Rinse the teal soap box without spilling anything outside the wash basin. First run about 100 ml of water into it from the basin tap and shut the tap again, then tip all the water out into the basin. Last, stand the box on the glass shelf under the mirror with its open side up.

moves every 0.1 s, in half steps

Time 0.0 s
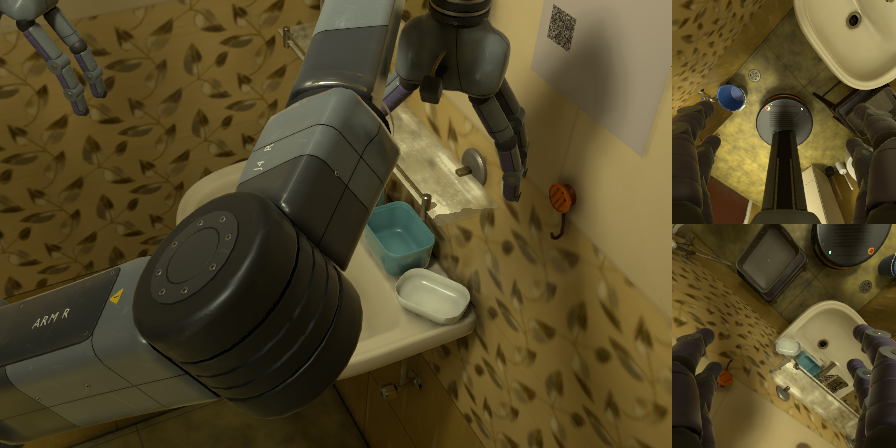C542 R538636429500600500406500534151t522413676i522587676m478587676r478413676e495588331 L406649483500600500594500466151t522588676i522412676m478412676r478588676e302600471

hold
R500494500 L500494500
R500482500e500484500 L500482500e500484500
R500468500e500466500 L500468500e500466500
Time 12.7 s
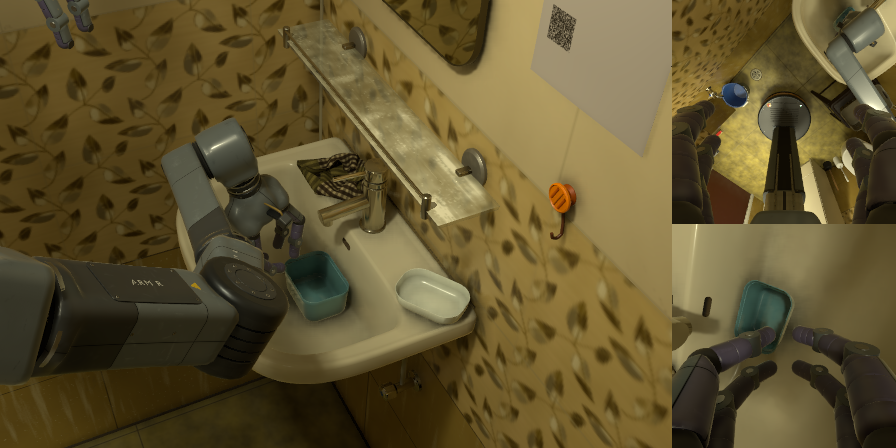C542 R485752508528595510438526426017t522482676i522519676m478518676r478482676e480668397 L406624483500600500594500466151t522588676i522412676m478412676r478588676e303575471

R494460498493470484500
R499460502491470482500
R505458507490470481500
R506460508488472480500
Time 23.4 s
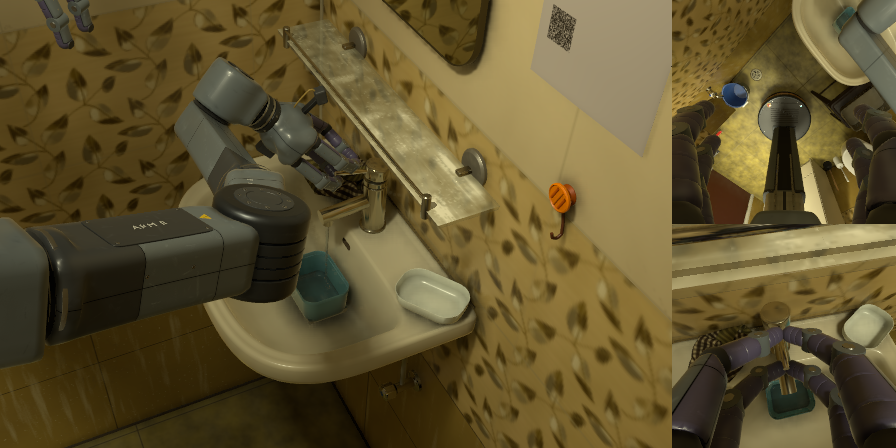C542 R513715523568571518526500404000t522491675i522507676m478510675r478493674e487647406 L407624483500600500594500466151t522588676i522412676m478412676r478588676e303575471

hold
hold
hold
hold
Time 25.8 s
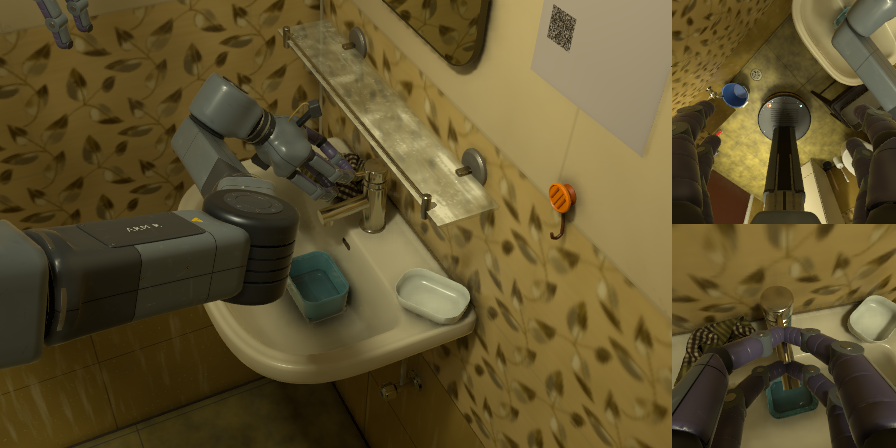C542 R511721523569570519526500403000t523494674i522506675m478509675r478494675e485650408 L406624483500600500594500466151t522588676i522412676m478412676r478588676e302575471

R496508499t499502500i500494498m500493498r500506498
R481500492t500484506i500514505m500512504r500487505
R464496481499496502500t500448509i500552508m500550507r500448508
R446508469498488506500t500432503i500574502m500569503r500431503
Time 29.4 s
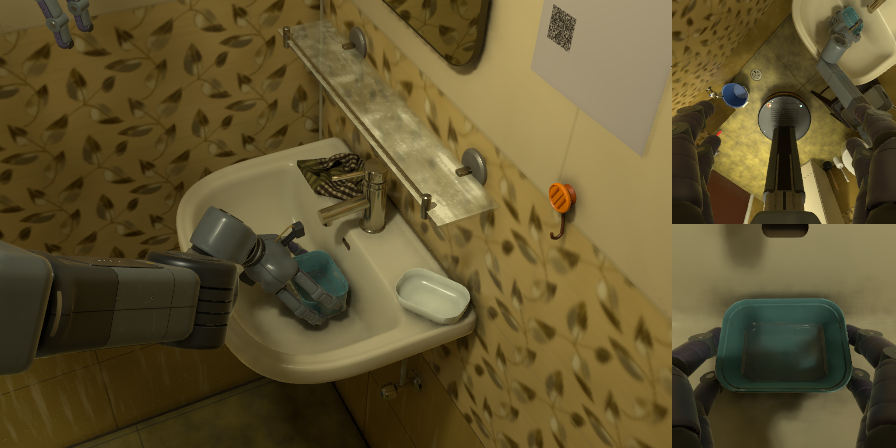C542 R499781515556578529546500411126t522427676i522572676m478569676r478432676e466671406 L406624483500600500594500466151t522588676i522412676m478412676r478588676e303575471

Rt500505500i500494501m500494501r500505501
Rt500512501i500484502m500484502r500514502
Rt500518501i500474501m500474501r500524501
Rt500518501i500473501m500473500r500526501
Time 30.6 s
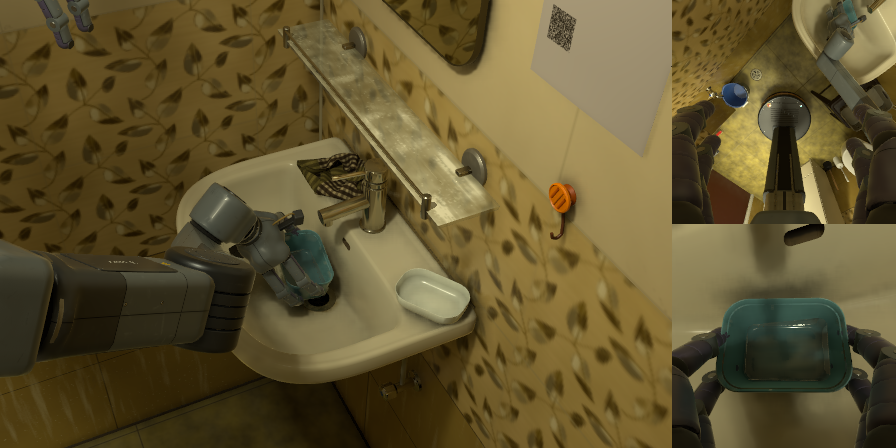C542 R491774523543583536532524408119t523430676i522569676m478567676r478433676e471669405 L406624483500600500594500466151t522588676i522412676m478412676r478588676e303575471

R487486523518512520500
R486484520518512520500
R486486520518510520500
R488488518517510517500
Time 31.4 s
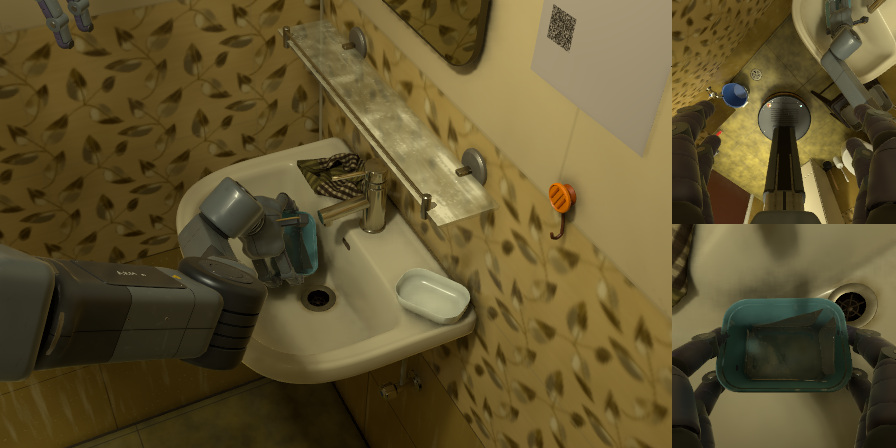C542 R486770532528581551508551414119t523431676i522569676m478567676r478433676e474670401 L406624483500600500594500466151t522588676i522412676m478412676r478588676e303575471

R502494504509506508500
R503494503508504506500
R503494500506504505500
R503496500506504505500
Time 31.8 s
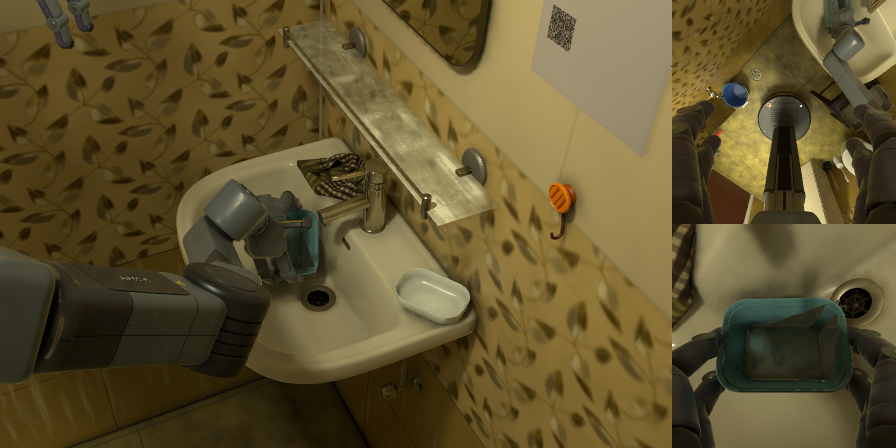C542 R487769532526580555502556417119t523431676i522569676m478567676r478433676e475670399 L407624483500600500594500466151t522588676i522412676m478412676r478588676e303575471

R503498500506502505500
R504498498506502505500
R504496498506504505500
R504496498506504505500
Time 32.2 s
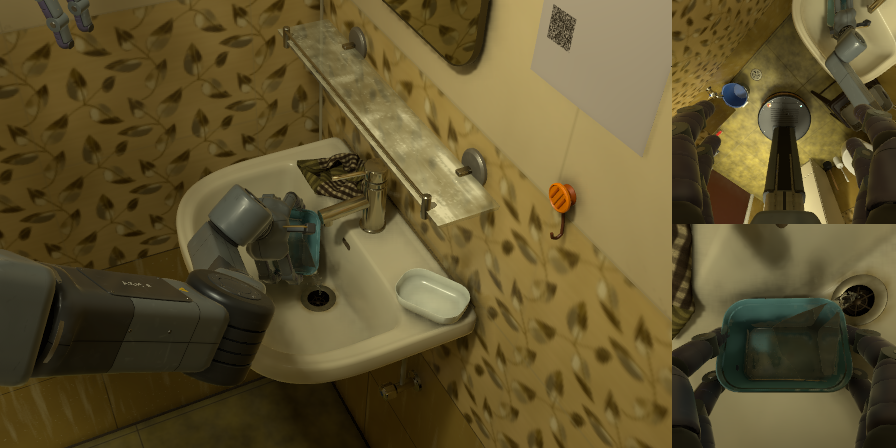C542 R487768532524578558498560420119t523431676i522569676m478567676r478433676e476671397 L407624483500600500594500466151t522588676i522412676m478412676r478588676e303575471

R504496498506504505500
R503498497506504505500
R501498498508502506500
R504498498506502505500
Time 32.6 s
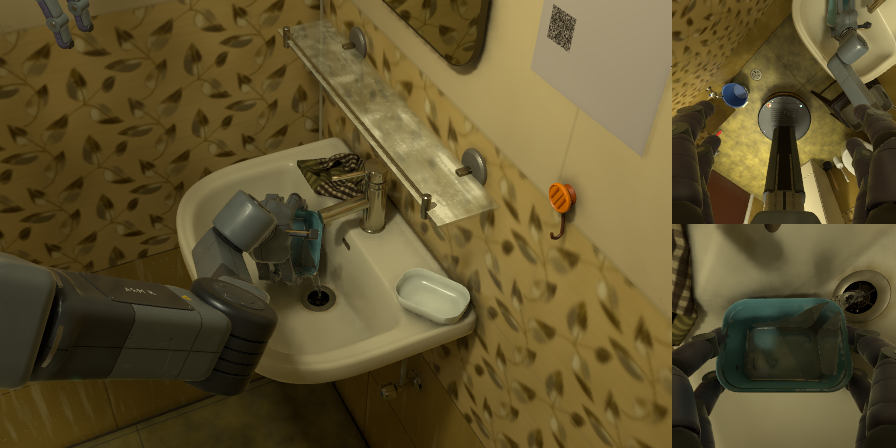C542 R488768532522576561493564423119t523431676i522569676m478567676r478433676e477672394 L406624483500600500594500466151t522588676i522412676m478412676r478588676e303575471

R507496498506504505500
R504496498508504506500
R503496497506504508500
R501494498506502508500
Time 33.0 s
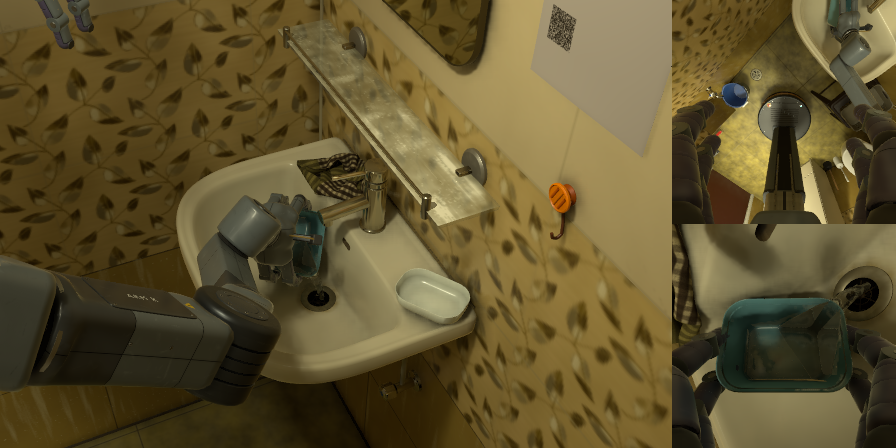C542 R489767532520574564488567427119t523431676i522569676m478567676r478433676e478673392 L407624483500600500594500466151t522588676i522412676m478412676r478588676e303575471

R501490498506502508500
R503490497506502508500
R501488496507502511500
R501486496506502512500
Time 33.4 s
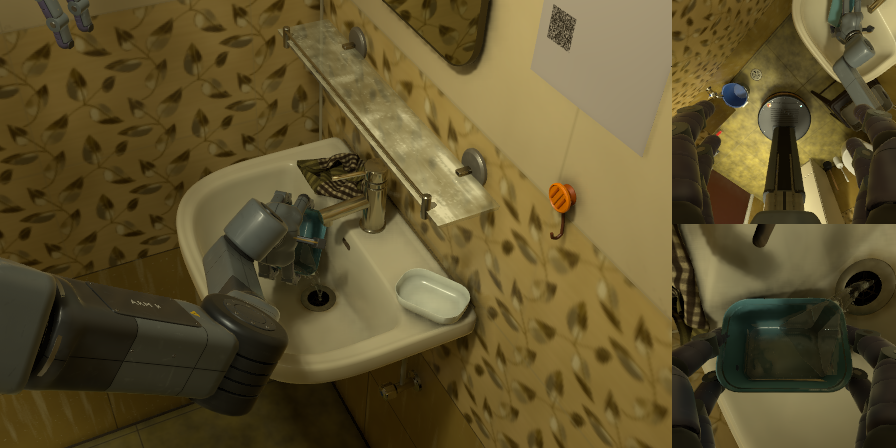C542 R489765531515572568481569430119t523431676i522569676m478567676r478433676e480673389 L406624483500600500594500466151t522588676i522412676m478412676r478588676e303575471

R501480496506500512500
R501476496507500511500
R501474496507498511500
R502472494507498513500
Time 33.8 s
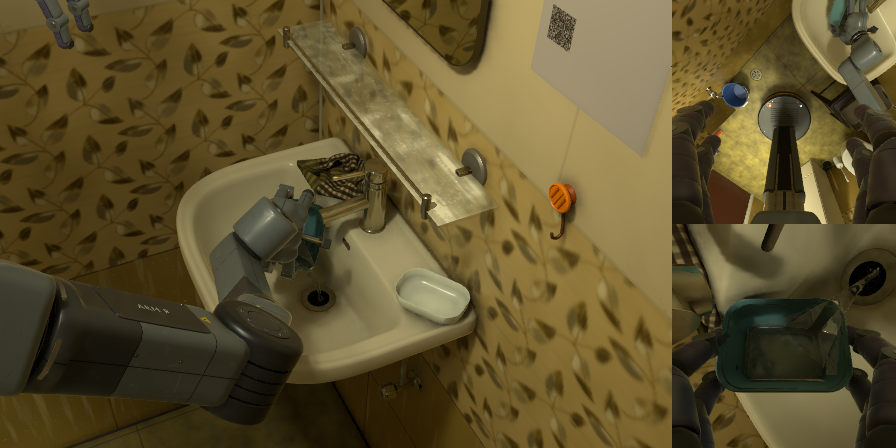C542 R489760530509570571475571434119t523431676i522569676m478567676r478433676e484671385 L406624483500600500594500466151t522588676i522412676m478412676r478588676e303575471

R499472494506498515500
R498474493506496515500
R501472493507494516500
R505474491508492522500
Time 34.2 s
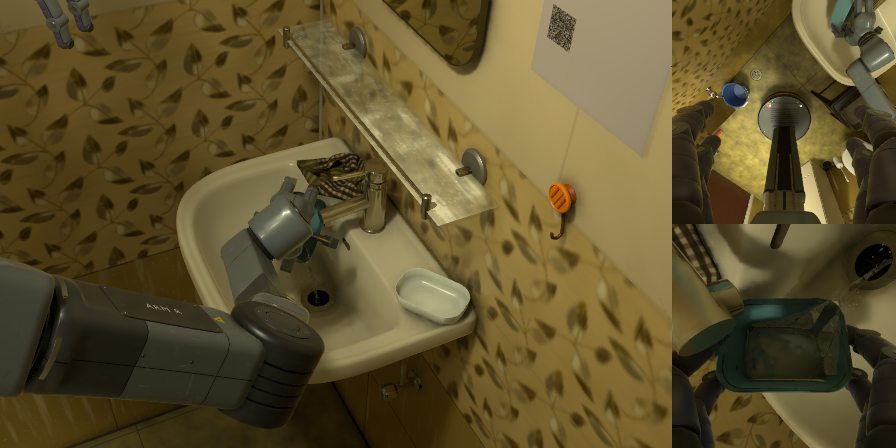C542 R489754529498566575468571437119t523431676i522569676m478567676r478433676e490667381 L406624483500600500594500466151t522588676i522412676m478412676r478588676e303575471

R505476491507492523500
R505480491506492521500
R501484493506492518500
R505484494505494517500
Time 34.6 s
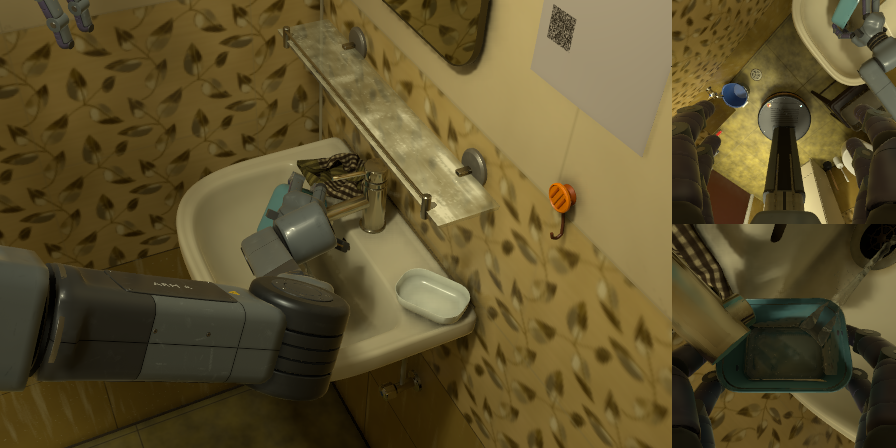C542 R489750528484560578461569439119t523431676i522569676m478567676r478433676e497657382 L407624483500600500594500466151t522588676i522412676m478412676r478588676e302575471

R502486494505494517500
R505488494504496514500
R509488492506498512500
R506490492506496512500
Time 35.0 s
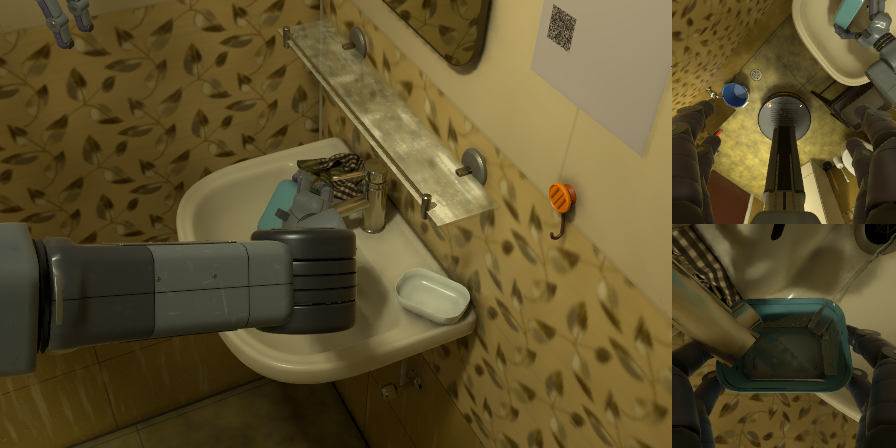C542 R490747526476554580455567441119t523431676i522569676m478567676r478433676e501643389 L406624483500600500594500466151t522588676i522412676m478412676r478588676e303575471

R503488493507496516500
R498486493514496521500
R495486491517496524500
R495486491518498522500
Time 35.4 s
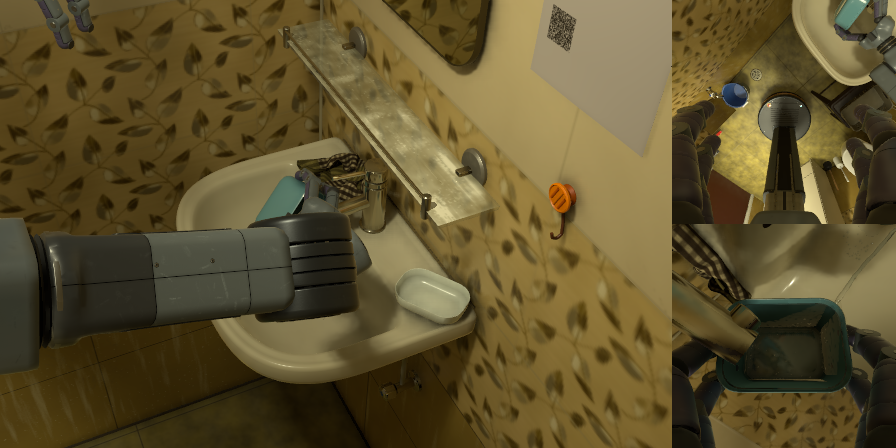C542 R490743525466541584446565447119t523431676i522569676m478567676r478433676e501641391 L407624483500600500594500466151t522588676i522412676m478412676r478588676e303575471

R496486492518500520500
R496490492513500516500
R497492497510500510500
hold
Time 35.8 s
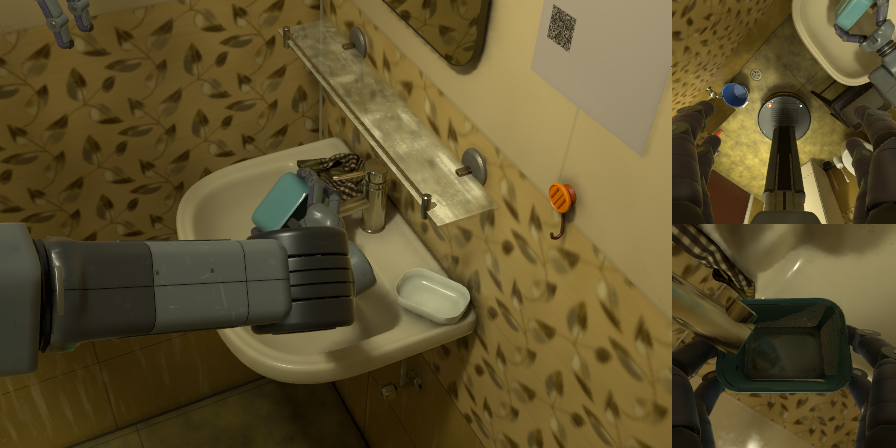C542 R489741524462530588439564452119t523431676i522569676m478567676r478433676e500645390 L407624483500600500594500466151t522588676i522412676m478412676r478588676e303575471

hold
hold
hold
hold
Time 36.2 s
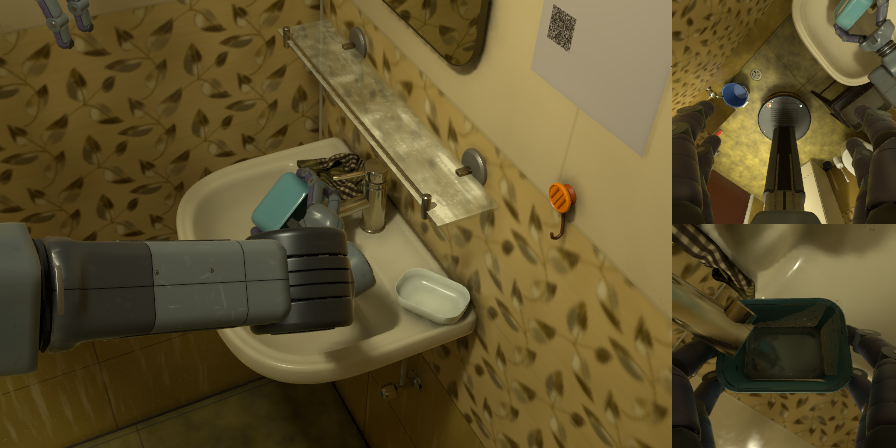C542 R489741524462530588440564452119t523431676i522569676m478567676r478433676e500645390 L406624483500600500594500466151t522588676i522412676m478412676r478588676e302575471

hold
hold
hold
hold
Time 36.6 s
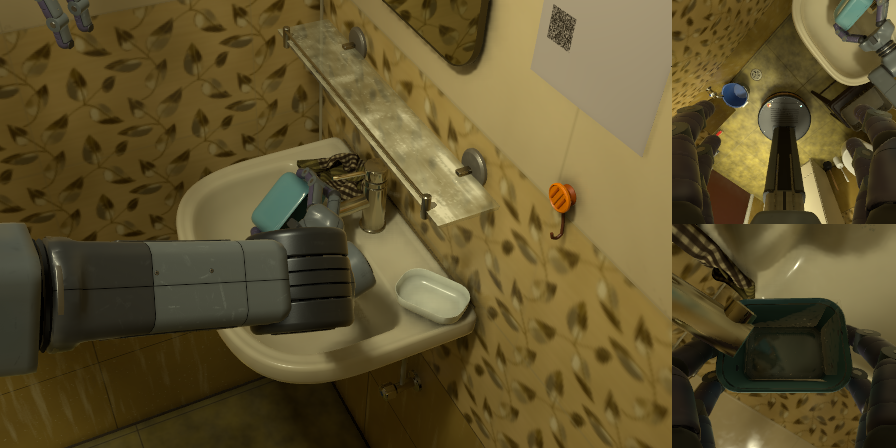C542 R489741524462530588440564452119t523431676i522569676m478567676r478433676e500645390 L406624483500600500594500466151t522588676i522412676m478412676r478588676e303575471

hold
hold
hold
hold
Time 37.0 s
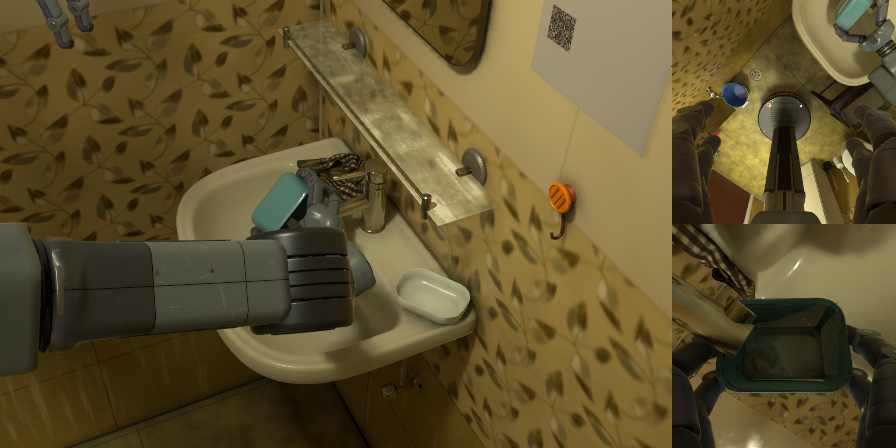C542 R489741524462530588440564452119t523431676i522569676m478567676r478433676e500645390 L406624483500600500594500466151t522588676i522412676m478412676r478588676e303575471

hold
hold
hold
hold
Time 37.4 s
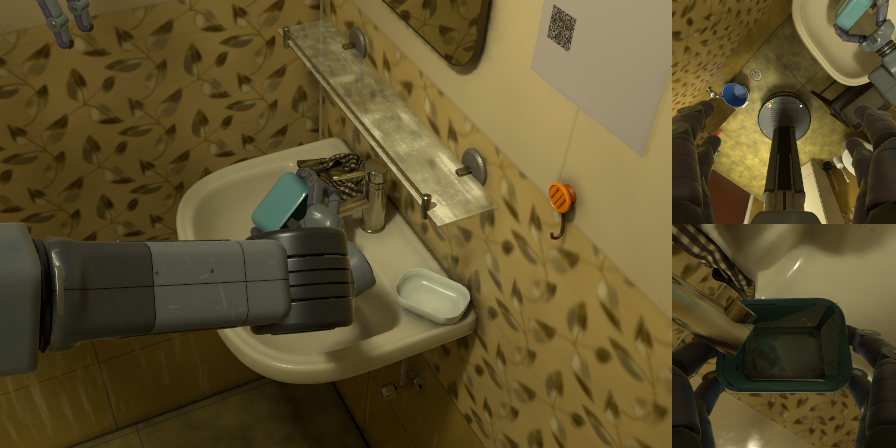C542 R489741524462530588440564452119t523431676i522569676m478567676r478433676e500645390 L406624483500600500594500466151t522588676i522412676m478412676r478588676e303575471

R494498498495500493500
R487496494491500485500
R478492492489500478500e520474478
R473494489487500474500e521478471
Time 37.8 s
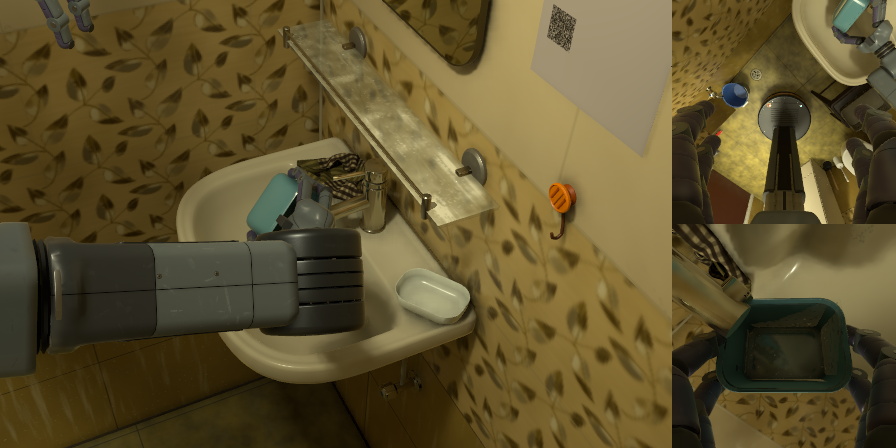C542 R486740523467540586448568448119t523431676i522569676m478567676r478433676e502642386 L407624483500600500594500466151t522588676i522412676m478412676r478588676e303575471

R478494492488500480500
R487498494490500487500
R488498496493498489500
R475500495494496492500e500526472
